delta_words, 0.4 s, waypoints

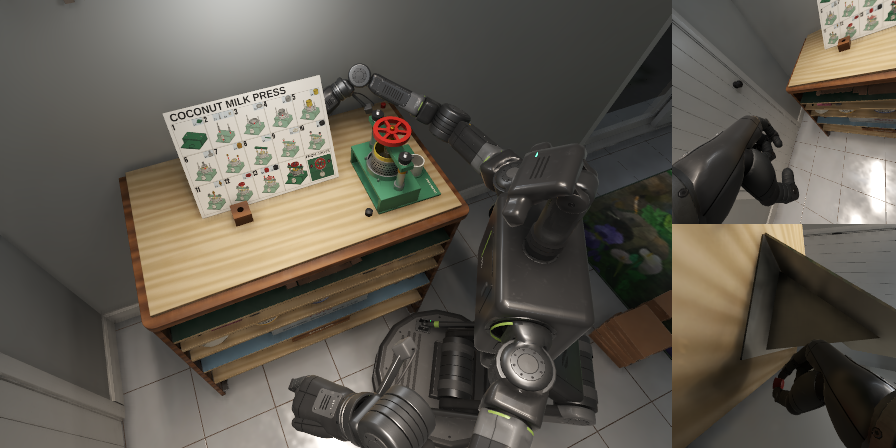R -91 901 1006, -71 63 32, -41 1 -91, 4, tips 15 33 124, 16 60 125, 6 44 66, -10 41 58, -21 40 53. L -11 724 123, 1 100 0, 91 -1 -41, 21, tips 17 -22 107, 17 -72 108, 6 -43 74, -10 -40 66, -22 -39 60. Base. Camera 977, 1 83 55, 100 -1 0

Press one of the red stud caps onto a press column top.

R right 65 up 58 near 25 ccw 16 close 4t503515495i502484494m500501496r499501498l500502498 L right 0 open 1i500500500m500500500r500500500l500500500 B500500500
